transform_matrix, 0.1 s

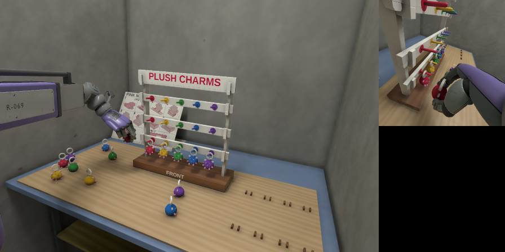R 685 148 173, 38 1 -92, 1 -100 -1, 31, tips 15 23 122, 24 69 123, 6 69 123, -8 29 65, -17 31 57. Base. Camera 16 -500 515, 84 46 -30, 49 -87 4
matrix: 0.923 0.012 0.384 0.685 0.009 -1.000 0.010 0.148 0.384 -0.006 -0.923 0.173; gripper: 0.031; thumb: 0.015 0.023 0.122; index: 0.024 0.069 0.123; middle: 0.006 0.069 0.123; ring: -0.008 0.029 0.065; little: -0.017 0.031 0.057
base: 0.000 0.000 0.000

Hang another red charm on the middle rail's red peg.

matrix: 0.919 0.107 0.380 0.697 0.098 -0.994 0.045 0.111 0.383 -0.005 -0.924 0.202; gripper: 0.016; thumb: 0.016 0.036 0.119; index: 0.024 0.064 0.122; middle: 0.006 0.063 0.121; ring: -0.008 0.029 0.063
